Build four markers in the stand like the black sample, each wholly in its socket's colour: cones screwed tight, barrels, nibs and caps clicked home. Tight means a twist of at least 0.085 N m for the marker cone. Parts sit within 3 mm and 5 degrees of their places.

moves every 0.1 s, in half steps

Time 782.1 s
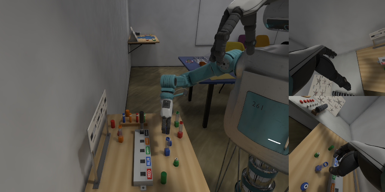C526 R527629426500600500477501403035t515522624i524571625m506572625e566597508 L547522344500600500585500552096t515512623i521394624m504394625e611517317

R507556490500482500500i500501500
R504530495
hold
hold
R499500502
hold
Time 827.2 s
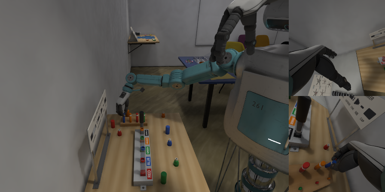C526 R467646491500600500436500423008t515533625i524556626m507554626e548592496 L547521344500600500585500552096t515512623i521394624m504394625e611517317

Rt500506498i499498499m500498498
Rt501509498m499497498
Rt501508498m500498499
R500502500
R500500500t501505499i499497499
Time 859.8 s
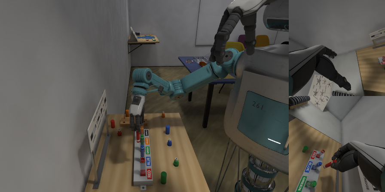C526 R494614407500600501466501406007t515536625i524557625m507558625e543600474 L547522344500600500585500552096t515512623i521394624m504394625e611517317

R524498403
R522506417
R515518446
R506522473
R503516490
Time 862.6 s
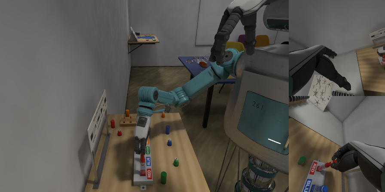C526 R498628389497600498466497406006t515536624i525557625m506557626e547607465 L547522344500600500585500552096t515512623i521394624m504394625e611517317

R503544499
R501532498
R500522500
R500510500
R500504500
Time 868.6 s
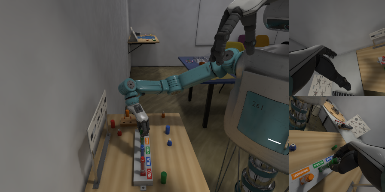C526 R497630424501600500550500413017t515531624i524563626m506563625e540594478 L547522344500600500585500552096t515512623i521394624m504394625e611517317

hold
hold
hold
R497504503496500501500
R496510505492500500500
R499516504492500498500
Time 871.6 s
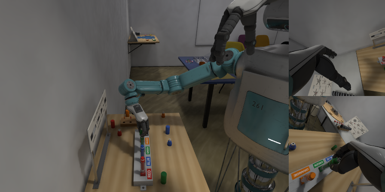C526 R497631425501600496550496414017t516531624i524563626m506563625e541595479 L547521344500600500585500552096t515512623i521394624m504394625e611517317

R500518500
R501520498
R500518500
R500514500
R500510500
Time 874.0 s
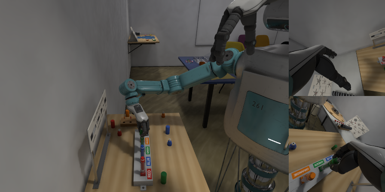C526 R497631425500600497550498413017t516531624i524563626m506563625e541595480 L547521344500600500585500552096t515512623i521394624m504394625e611517317

R500518500
R500520500
R500518500
R500514500
R499510502
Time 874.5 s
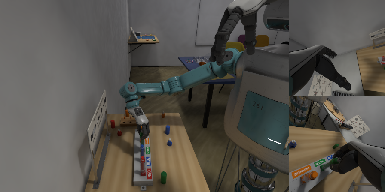C526 R497635425499600497550498413017t516531624i524563625m506563625e542596479 L548521344500600500585500552096t515512623i521394624m504394625e611517317

hold
hold
hold
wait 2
R502500501
R502494501
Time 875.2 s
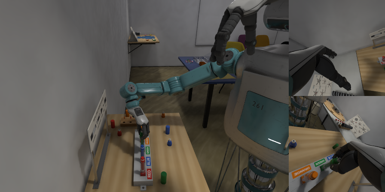C526 R497635425499600497550498414017t516531624i524563625m506563625e542596480 L548522344500600500585500552096t515512623i521394624m504394625e611517317

R499488502
R499482502
R500480500
R500484500
R500490500
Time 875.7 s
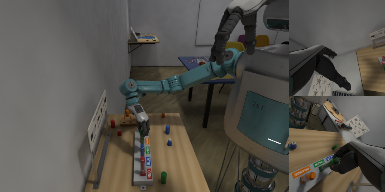C526 R497631425499600498550498413017t516531624i524563625m506563625e542595480 L547521344500600500585500552096t515512623i521394624m504394625e611517317

hold
hold
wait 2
R499502497
R499506496
R499512497
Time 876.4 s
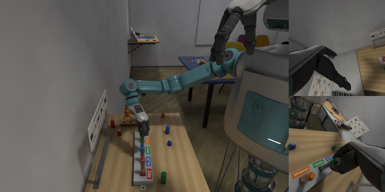C526 R497632425499600498550498414017t516531624i524563625m506563625e541595480 L547521344500600500585500552096t515512623i521394624m504394625e611517317

R500518500
R500520500
R500518500
R499514502
R499510502
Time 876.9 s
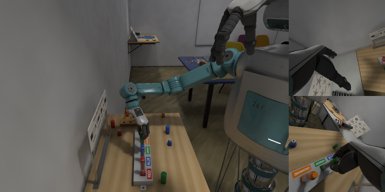C526 R497636425500600498550498413017t515531624i524563626m506563625e542596479 L547521344500600500585500552096t515512623i521394624m504394625e611517317

hold
hold
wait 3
R500502500499540502500t502513497i499491498m500494498
R502504501499580502500t502514496i498491497
R504502501500600500500
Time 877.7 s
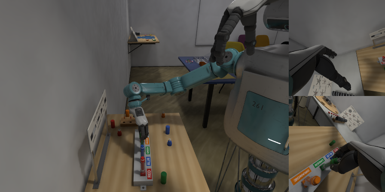C526 R497636425498600498525499403017t515531624i524563626m506563625e547599486 L547522344500600500585500552096t515512623i521394624m504394625e611517317

R502502501498602499500e562528557
R501502498498602499500
R501502498498602499500e552532520
R503502499499600502500
R501502498499600502500
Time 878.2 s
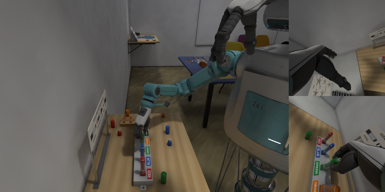C526 R497636425498600500446499416017t515531624i523563625m506563625e561606494 L548521344500600500585500552096t515512623i521394624m504394625e611517317

R501502496500602500500e529554446
R499502496498604499500
R499502497499604502500
R499502497499602502500
R499502497500602500500
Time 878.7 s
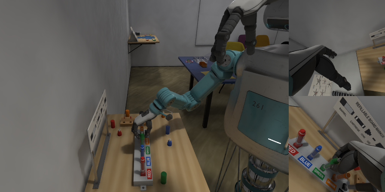C526 R497636424498600502400498501017t515531624i523563625m506563625e565619475 L548521344500600500585500552096t515512623i521394624m504394625e611517317

R499502497500600500500
R499502497502596501500
R497500497502590501500e503504377
R499502497502564501500e518504388
R501502496500530500500
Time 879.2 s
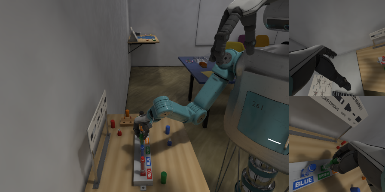C526 R497636424500600503430498572017t515531624i523563625m506563625e565621447 L547522344500600500585500552096t515512623i521394624m504394625e611517317

hold
hold
R500502500
Rt502510497i499494498m500496498
R500502500500498500500t500503500i500498500m500499500
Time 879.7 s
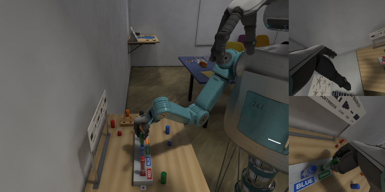C526 R497636424500600503433498574017t515531624i523563625m506563625e566621445 L547521344500600500585500552096t515512623i521394624m504394625e611517317

R500502500500494500500t500499500i500501500m500501500
R499500504498484499500t500499500i500501500m500501500
R496500505496470499500t500498500i500502500m500502500
R496500505496440499500t500498500i500502500m500503500
R497500503498414499500t500494500i500506500m500507500
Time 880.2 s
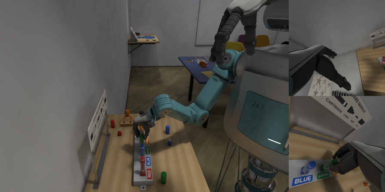C526 R497636424500600501416500555023t515528625i524565626m506565625e567622451 L547522344500600500585500552096t515512623i521394624m504394625e611517317

R499500502498400499500t500493500m500505500
R500500500498398499500
R501500498500398500500t500498500m500501500
R499498497499398502500
R498498499498398499500t500501500
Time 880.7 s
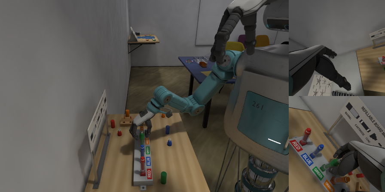C526 R497637424500600501406500467034t515522625i524571625m506570625e568621474 L547521344500600500585500552096t515512623i521394624m504394625e611517317

R500498500498398499500
R500500500498398499500
R500498500498398499500
R500498500498398499500e445456508
R500500500498398499500
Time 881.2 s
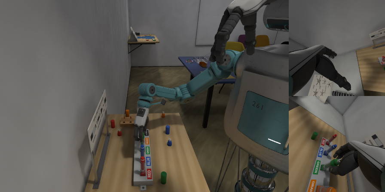C526 R497636424500600501470501405033t515523625i524571625m506571625e557609485 L547521344500600500585500552096t515512623i521394624m504394625e611517317

R500500500498398499500
R500498500500398500500
R500498500500398500500
R501498498500398500500
R500500500500398500500e439434446
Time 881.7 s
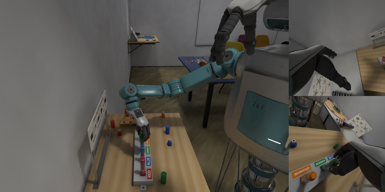C526 R497636424500600500559500419033t515523625i524571625m506571625e541597474 L547521344500600500585500552096t515512623i521394624m504394625e611517317

R502500501500398500500e442422451
R499500504500400500500e453422443
R499500502500400500500e463432436
R499500502499400502500e474442442
R499500502501408503500e483454453
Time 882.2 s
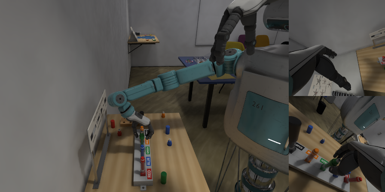C526 R497636424500600499600500498033t515523625i524571625m506571625e529579459 L547522344500600500585500552096t515512623i521394624m504394625e611517317

R499500502502442501500
hold
hold
hold
R502502501500502500500t500504500i500496500m500497500
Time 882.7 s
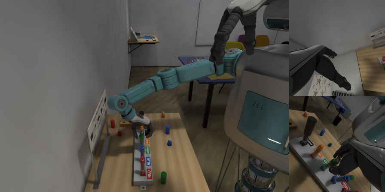C526 R497636425500600500597500523033t515523625i524571625m506571625e529576455 L547522344500600500585500552096t515512623i521394624m504394625e611517317

R499502502500506500500t500506500i500495500m500495500
R499502502500506500500i500495500
R499500502500506500500t500505500i500494500m500495500
R500500500500506500500t500505500i500495500m500495500
R500500500500506500500t500500499i500494500m500495500
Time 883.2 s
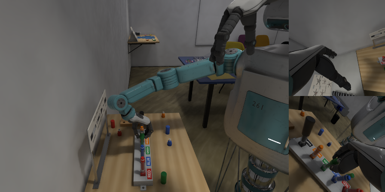C526 R497636425500600500598500518020t515529625i524563626m506564625e529576456 L547521344500600500585500552096t515512623i521394624m504394625e611517317

R500500500500506500500i500499500m500495500
R500502500500506500500t500507498i500497499m500499499
R500502500500506500500t501514497i499496498m500497498
R500500500500512500500t502518495i499493497m500496497
R500500500500544500500t502516496m500494498
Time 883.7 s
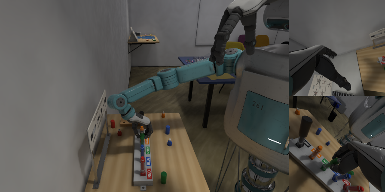C526 R497637425500600500600500508017t515530624i524562625m506563625e529576457 L547522344500600500585500552096t515512623i521394624m504394625e611517317

R501500498500580500500m500494497e505506558
R500500500500598500500t502514496
R500500500498602499500m500493497
R501500498498602499500
R501500498500604500500e534498605
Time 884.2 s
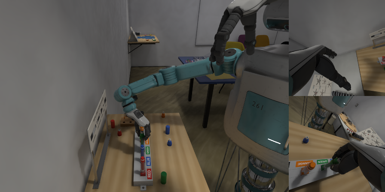C526 R497637425500600500575500434017t515531624i524562625m507563625e533579477 L547521344500600500585500552096t515512623i521394624m504394625e611517317

R500500500500604500500
R500500500497602501500
R498500499497600501500
R498500499497598501500
R500500500498590499500
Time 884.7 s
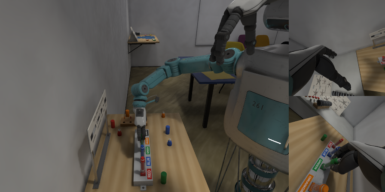C526 R497637425499600501485501401017t515531624i524562625m507563625e543575500 L547521344500600500585500552096t515512623i521394624m504394625e611517317

R503500499498580499500
R501500498498576499500
R501500498500576500500t503514496
R501500498500578500500
R498500499500586500500
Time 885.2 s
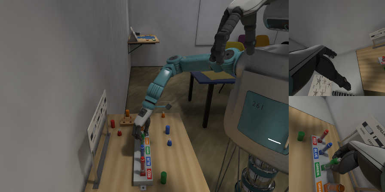C526 R497637424501600501425501434017t515531624i524562625m507563625e546572505 L547521344500600500585500552096t515512623i521394624m504394625e611517317

R498500499497596501500
R497500501499602502500
R497500501499604502500
R497500501500604500500
R497500501500604500500e474550414
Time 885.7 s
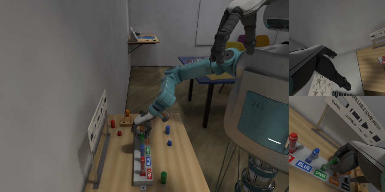C526 R497637424500600499402501520017t516531624i524562625m507563625e542585493 L547521344500600500585500552096t515512623i521394624m504394625e611517317

R500500500502604501500
R502500501503604499500e477534405
R502500501503578499500e480508431
R502500501503536499500
hold
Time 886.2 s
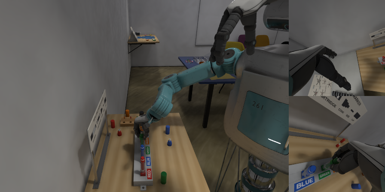C526 R497637425500600500433500574017t516531624i524562625m507563625e537590475 L547521344500600500585500552096t515512623i521394624m504394625e611517317

hold
Rm499494498
R498500499500498500500t501506498i499496499m500497499
R500498500500494500500t500499500i500501500m501500500
R499498502500486500500m500501500
R497500501500472500500t500499500i500502500m500502500
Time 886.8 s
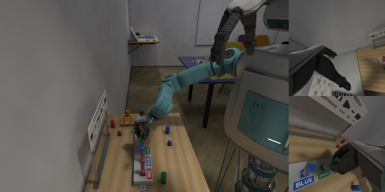C526 R497637425500600500429500570020t516529624i525563625m507563625e537590476 L547522344500600500585500552096t515512623i521394624m504394625e611517317

R496500501500444500500t500499500i500502500m500503500
R498500499500416500500t500497500i500504500m500504500
R500500500500402500500t499494500i500506500m500506500e518454585
R502500501500398500500t499494500
R501500498498398499500t499497500
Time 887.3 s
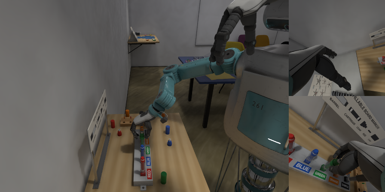C526 R497637425500600501400500506031t516523624i524569625m507570625e541581494 L547522344500600500585500552096t515512623i521394624m504394625e611517317

R501500498498398499500i499502500
R503500499498400499500
R502500501498404499500e513456533
R500500500498412499500
R498498499498420499500
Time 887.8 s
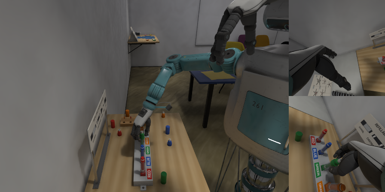C526 R497637424500600501432501427034t515522624i524571625m507571625e545570505 L547521344500600500585500552096t515512623i521394624m504394625e611517317

R498498499498424499500
R498498499500424500500
R501500498500424500500
R501500498500418500500
R503500499498408499500
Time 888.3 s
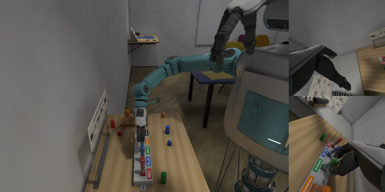C526 R497637424500600501495501400034t515522624i524571625m507571625e542572499 L547521344500600500585500552096t515512623i521394624m504394625e611517317

R503498499498402499500
R501500498499400502500
R500500500499398502500e460508408
R502500501502398501500
R501500503502398501500
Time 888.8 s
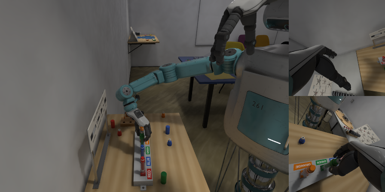C526 R497637424500600499569499428034t515522624i524571625m507571625e532577478 L547521344500600500585500552096t515512623i521394624m504394625e611517317

R501502503504398501500e475488400
R499500502504398501500
R497500501503398503500
R499500502502420501500
R499500502502460501500
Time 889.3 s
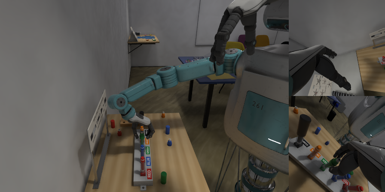C526 R498637424501600499599500515034t515522624i524571625m507571625e528575457 L547522344500600500585500552096t515512623i521394624m504394625e611517317

hold
hold
hold
R497500501501502503500t500506500i500496500m500495500
R497500503501504503500
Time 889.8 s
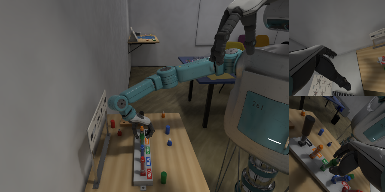C526 R497637425500600500598500519032t515523624i523570625m507570625e528574456 L547522344500600500585500552096t515512623i521394624m504394625e611517317

R497500503502506501500i500496500
R500500500500506500500t500505500i500496500m500495500
R501500498500506500500t500504500i500496500m500495500
R500500500500506500500t500499500i500496500
R500500500500506500500i500495500m499500500
